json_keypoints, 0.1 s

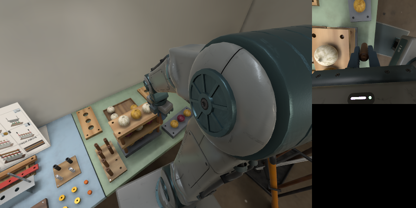R 342 -68 271, 6 -16 -99, -94 -34 0, 18. Base. Camera -4 117 771, 62 -28 -73, -41 -91 0
{"arm": {"points": [335.3, -49.8, 389.8, 359.9, -61.9, 271.4, 324.3, -74.9, 271.4]}, "base": [0.0, 0.0, 0.000]}

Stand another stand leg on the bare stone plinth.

{"arm": {"points": [359.5, -103.9, 383.4, 379.9, -119.5, 265.3, 352.5, -128.7, 265.4]}}
